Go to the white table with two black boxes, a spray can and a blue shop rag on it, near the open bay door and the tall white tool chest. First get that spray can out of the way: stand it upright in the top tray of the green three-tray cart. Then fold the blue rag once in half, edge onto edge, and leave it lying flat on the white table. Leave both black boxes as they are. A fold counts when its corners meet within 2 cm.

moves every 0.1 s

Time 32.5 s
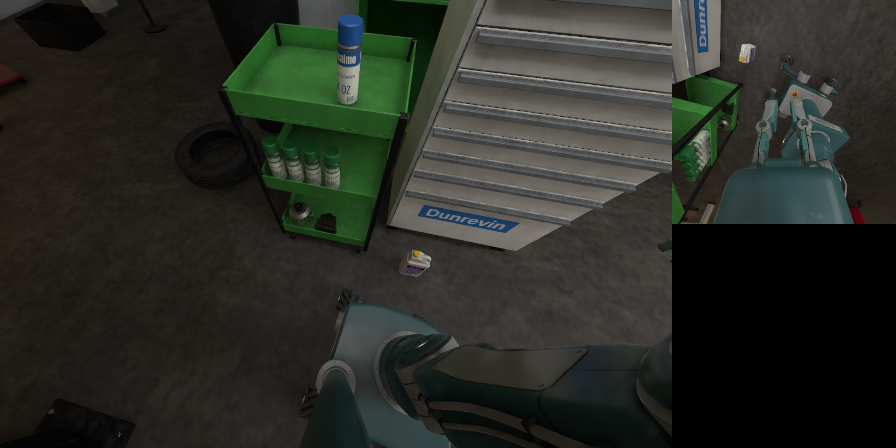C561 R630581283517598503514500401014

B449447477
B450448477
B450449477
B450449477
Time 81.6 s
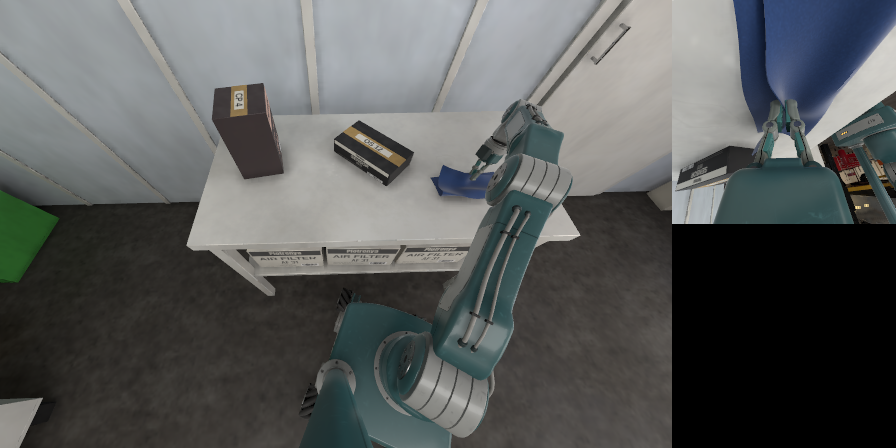C561 R610646378478594476529482406002

R493500502498502493500
R492501503497503491500
R491501503497503491500
R491500503498503491500
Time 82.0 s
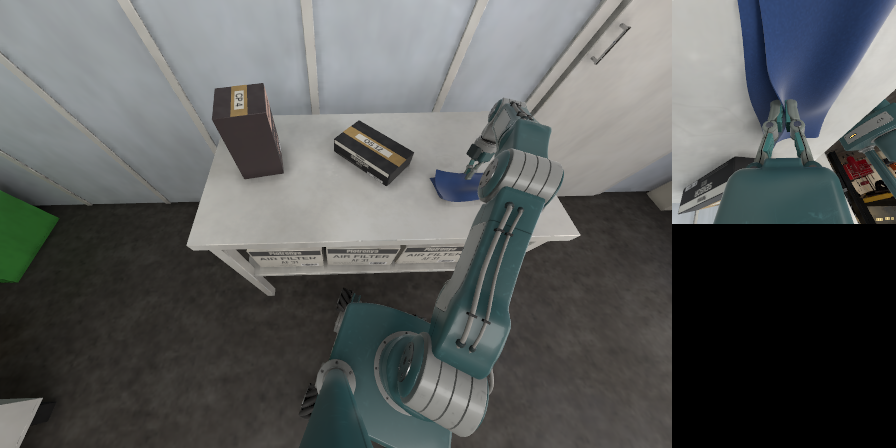C561 R607647380489596473522475406002

R493499502498503493500
R495499502498502495500
hold
hold
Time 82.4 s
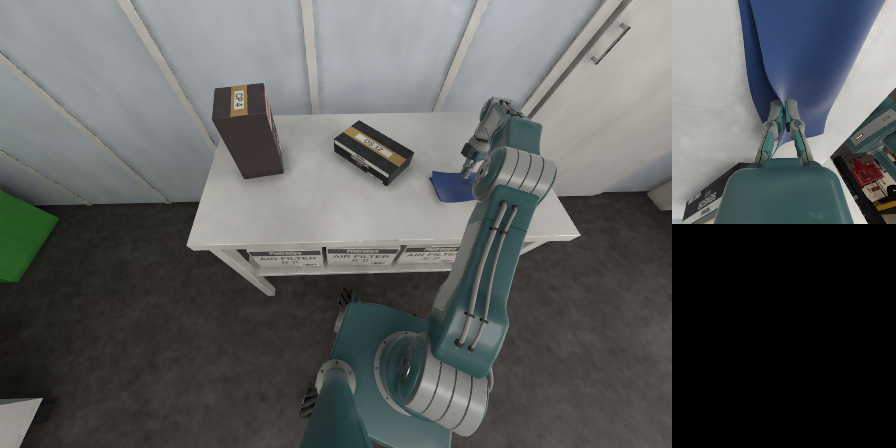C561 R605647381494596471518472406002

hold
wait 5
R500499499500500500533
hold
hold
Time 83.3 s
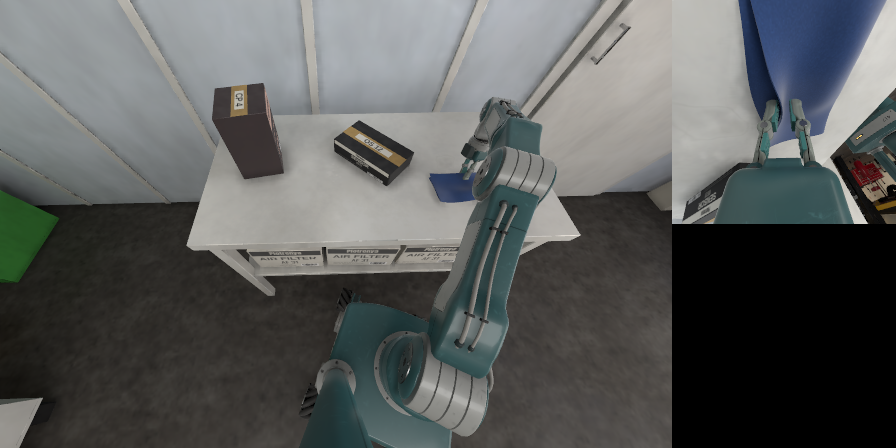C561 R605647381494596471518472406020

hold
hold
hold
R500497499501501499500
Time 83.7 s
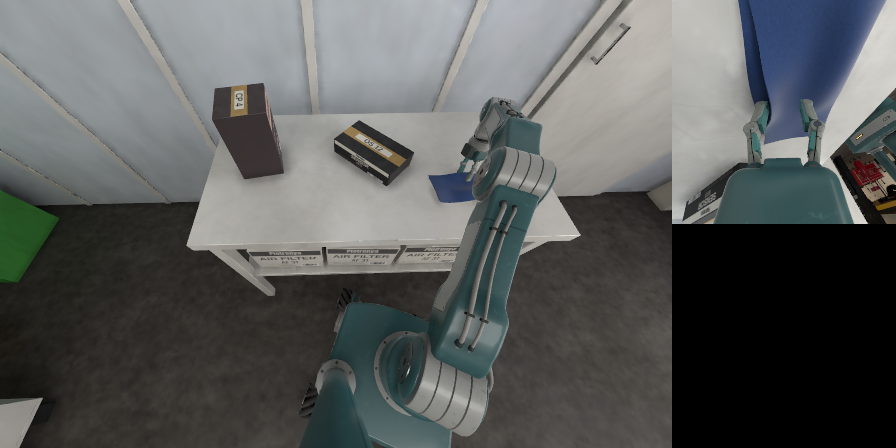C561 R605647381494596471518472406035

R500494500503502499500
R500489501506504498500
R501484502509507496500
R501480502511509495500
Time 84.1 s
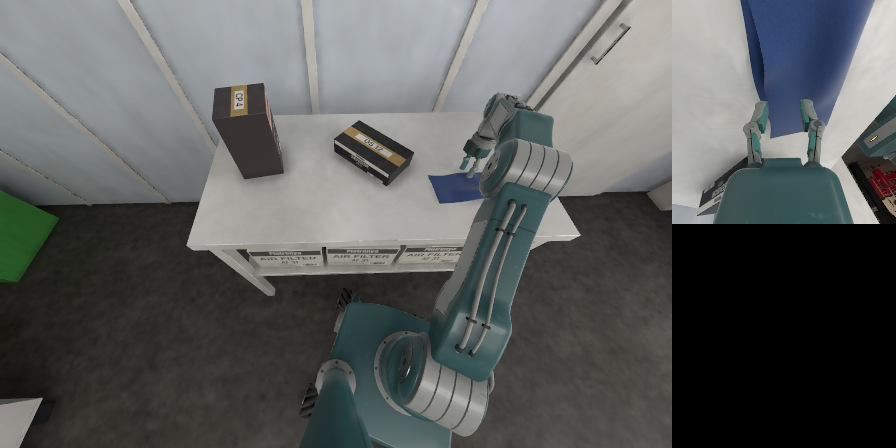C561 R605643382497598482509482402035

R500478499512509495500
R500475492513507496500
R501469479512504498500
R502466466510501500500
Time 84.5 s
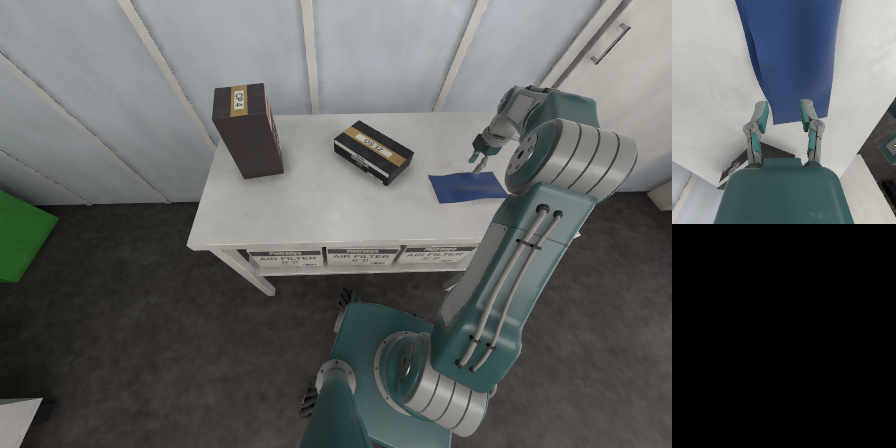C561 R606631376500600500500500400035

R505469459507500500500
R508475456505500500500
R510480454
R511483453
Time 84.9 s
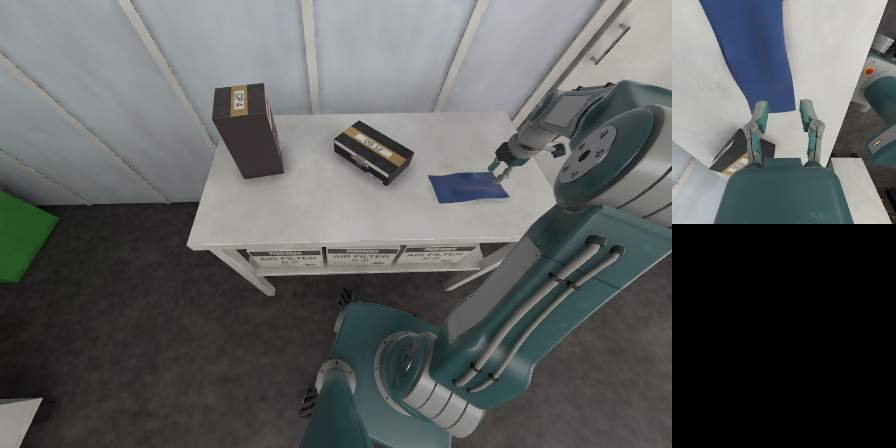C561 R609621357500600507500507400035

R512484453500500500500
R512483453
R512483454500500500500
R512484454
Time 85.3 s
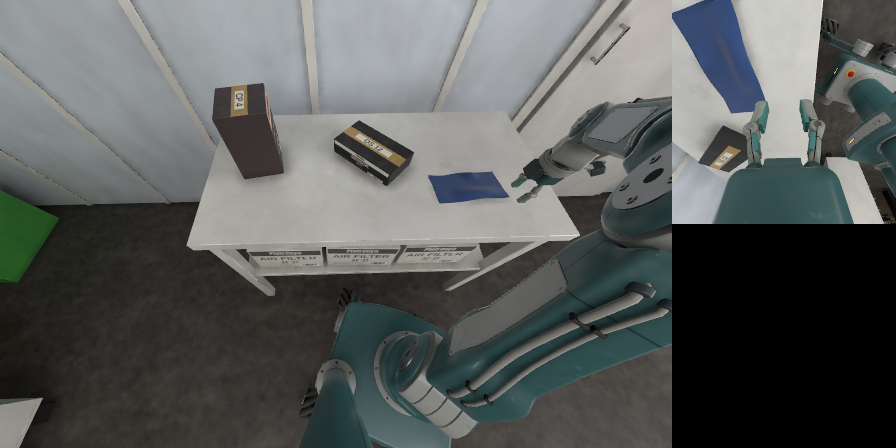C561 R614616339500600508500508400035

R512484453500500500500
R512483454
R512484457500500501500
R510487462
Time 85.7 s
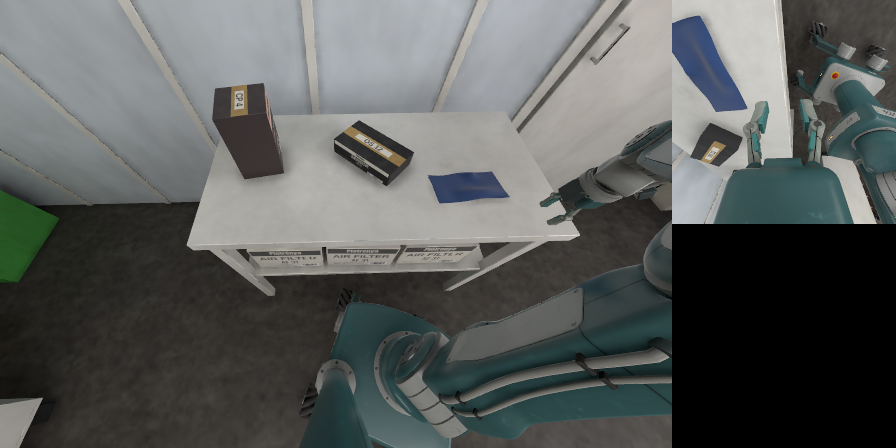C561 R620609317500600509500509400035

R507490472500500500500
R504493483
R502496492
hold
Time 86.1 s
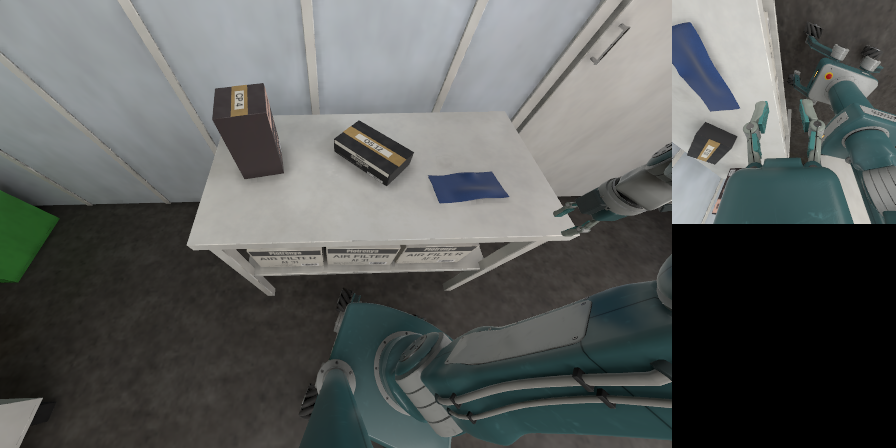C561 R622607311500600509500509400035

hold
hold
hold
hold
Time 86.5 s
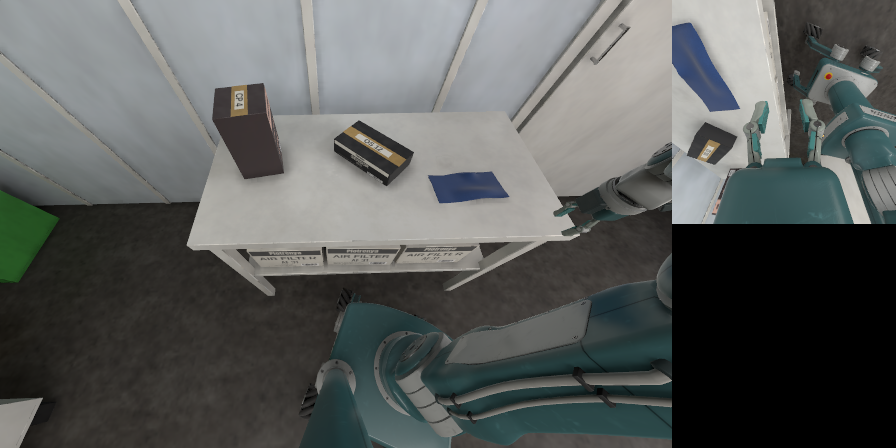C561 R622607311500600508500508400035

hold
hold
hold
hold
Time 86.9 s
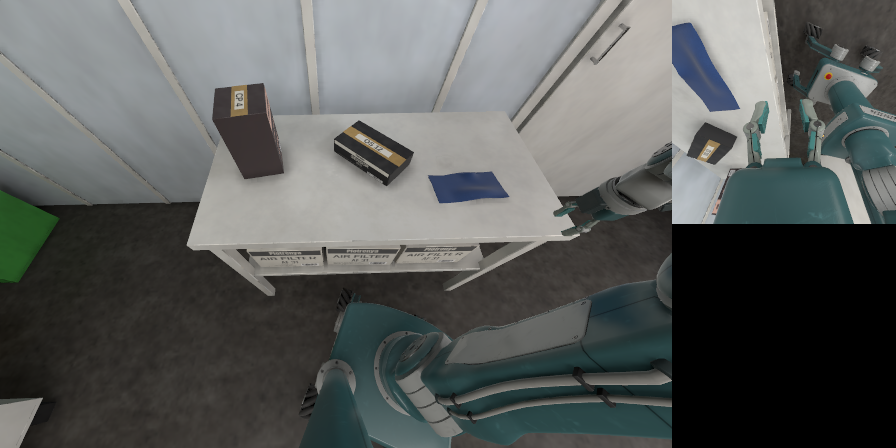C561 R622607311500600508500508400035

done
